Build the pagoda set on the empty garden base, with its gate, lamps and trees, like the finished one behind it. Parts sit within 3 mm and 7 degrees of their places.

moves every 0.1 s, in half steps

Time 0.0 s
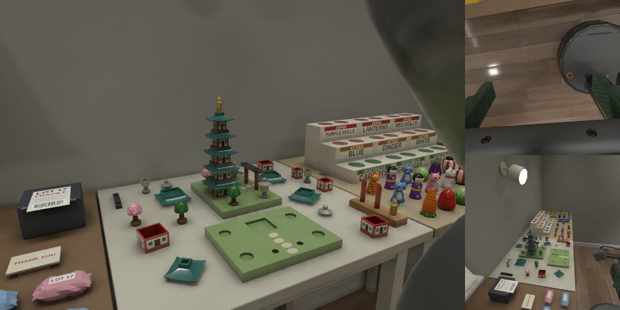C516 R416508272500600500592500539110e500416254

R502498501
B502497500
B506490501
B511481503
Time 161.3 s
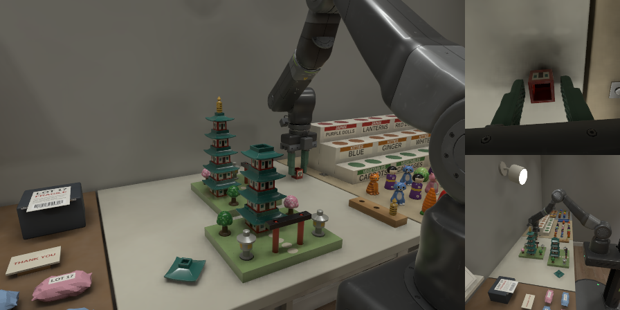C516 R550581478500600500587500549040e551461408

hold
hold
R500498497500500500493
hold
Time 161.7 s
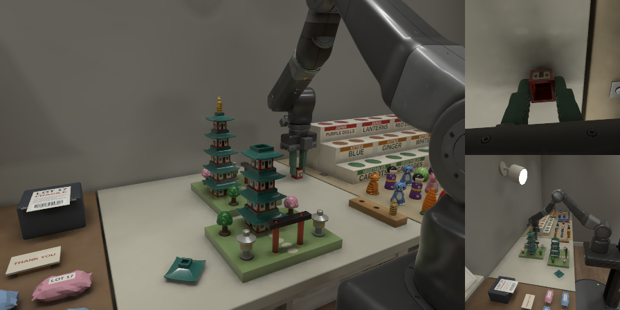C516 R550581477500600500587500549026e551460408

R500498500500500500493
hold
R500498497500500500493
R500498497
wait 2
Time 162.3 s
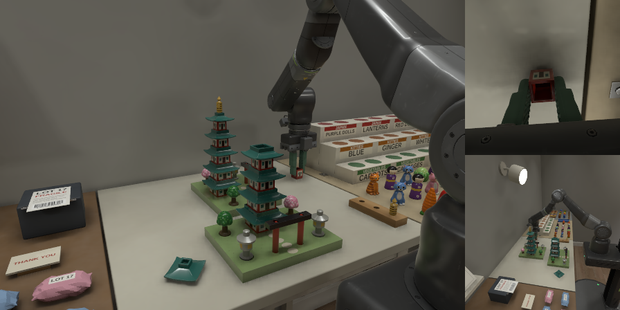C516 R550581477500600500587500549025e551461408

R499482494
R497462488
R488442467
R476432446
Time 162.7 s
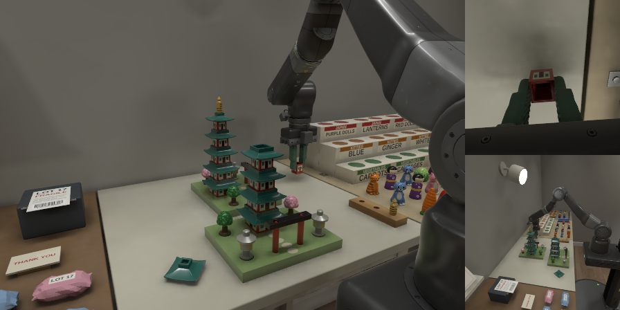C516 R549574475500600500587500549025e551455403

R470428428
R466432420
R464438413500502500500
R462440412
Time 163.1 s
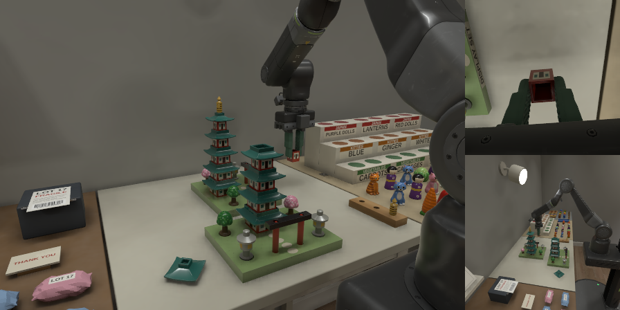C516 R542559458500600500588500548025e549440388

R464442410
R462444409497502500500
R462446409
R462448409
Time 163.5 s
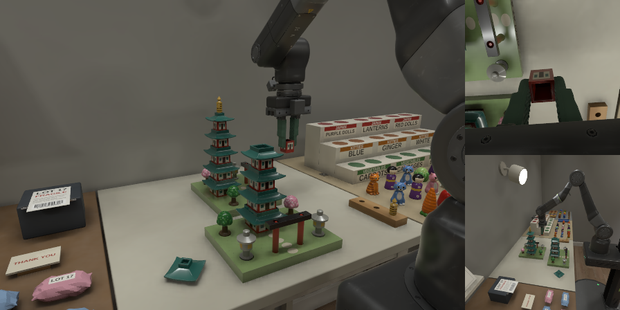C516 R534548439500600500588500547025e548428371

R462448406
R462450406500502500500
R462450406
R462452406
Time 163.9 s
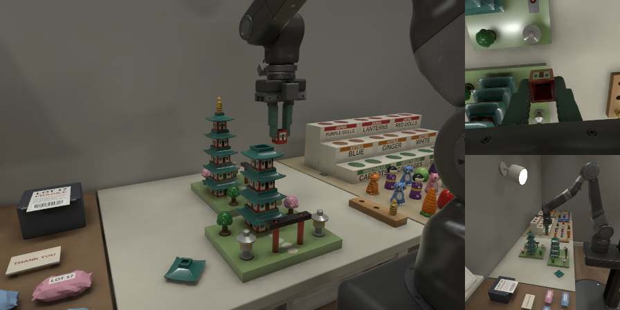C516 R525537419500600500589499546025e551420352

R462454406
R462458406
R462468409499502502500
R464480416
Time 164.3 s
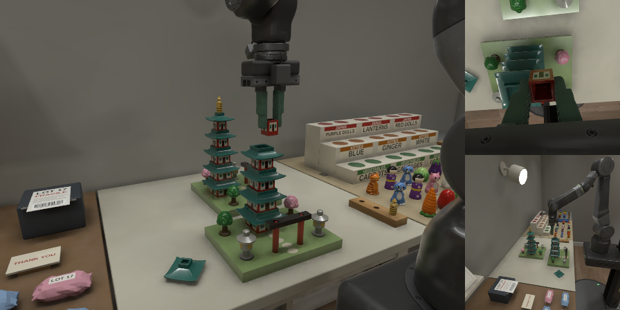C516 R518529402500600501589499546025e557415336

R474498439
R484514465
R493514487
R498506496
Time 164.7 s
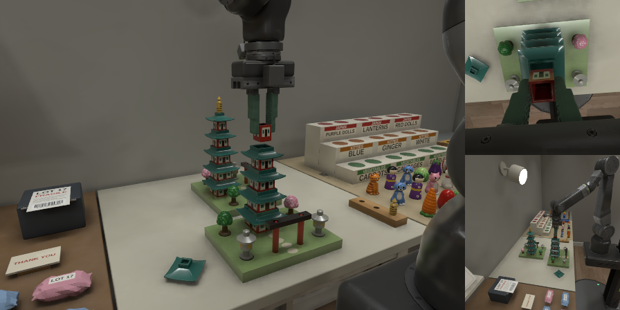C516 R513530390500600500589500545025e558414332

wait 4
R502500501
hold
R502500501
hold
hold
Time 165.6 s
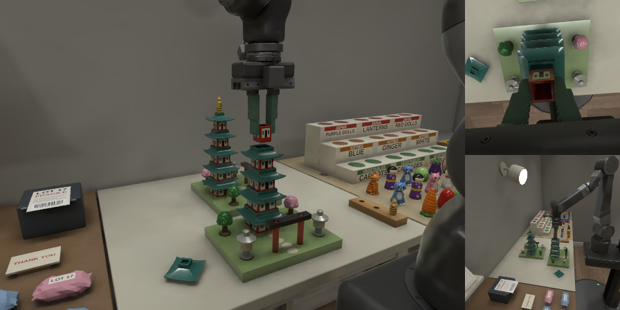C516 R513530391500600500589500545025e558414333

R500508500
R500518500
R502520501498502499500
R503518500498502499513
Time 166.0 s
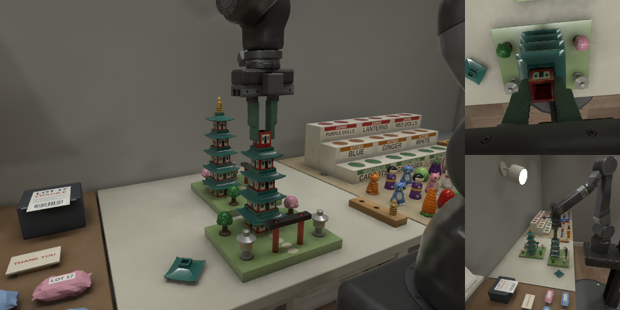C516 R513533391500600499589500545025e556415334

R501510498500500500500
R501504498
hold
hold
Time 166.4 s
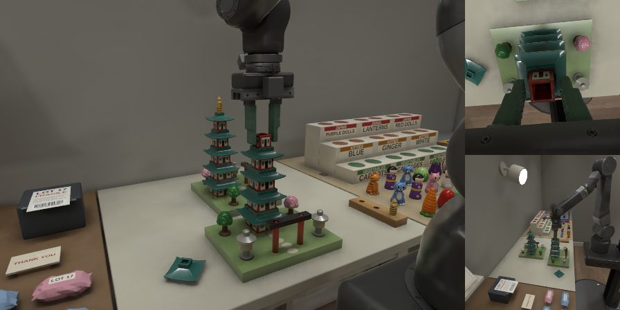C516 R513534391500600499589500545038e555415335

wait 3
R500484500
R500468497500500500495
R493458489500504500500
R480458480500508500500
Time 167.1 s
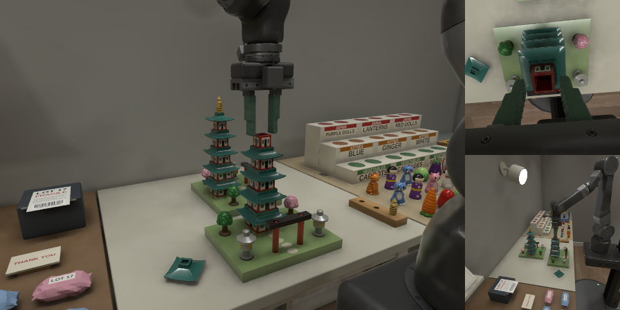C516 R513529390500600499590500544038e558414332

R457474461500514500500
R438498443500520500500
R431526438500526500500
R435548441500528500500
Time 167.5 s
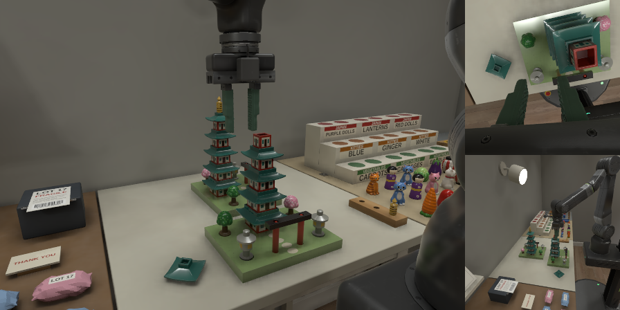C516 R501528380501600500595499531033e556414330

R441564446499530502500
R447574448499532502500
R452580454499532502500
R457584458502532501500
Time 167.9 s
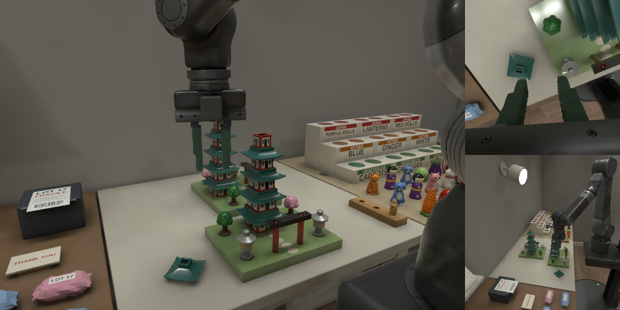C516 R489543369501600500600499509033e541418332

R461588462502532501500
R464590464499530502500
R468586470499524502500
R473578476500520503500
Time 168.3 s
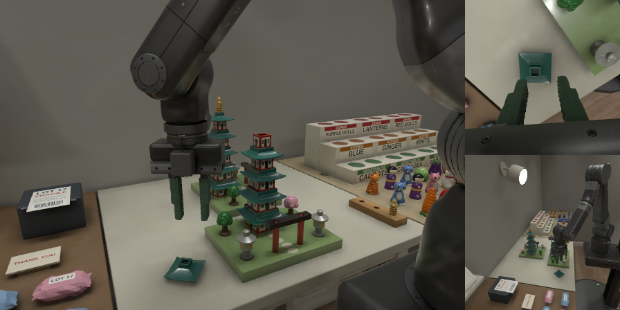C516 R482560362501600500599499489033e523426333

R482560484500514503500
R492540491500508500500
R497520495500504500500
R500506497
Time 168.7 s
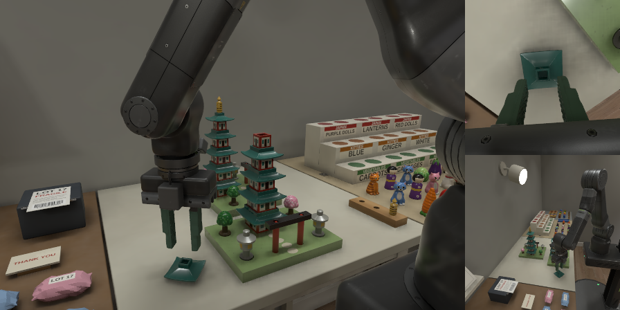C516 R478572359500600500598500480033e513431334

hold
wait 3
R503498500
hold
R504498501
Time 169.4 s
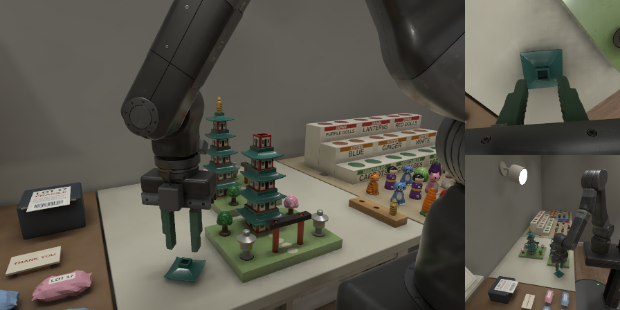C516 R478572358500600500598500479033e513431334

hold
hold
hold
R503516500
R502532501
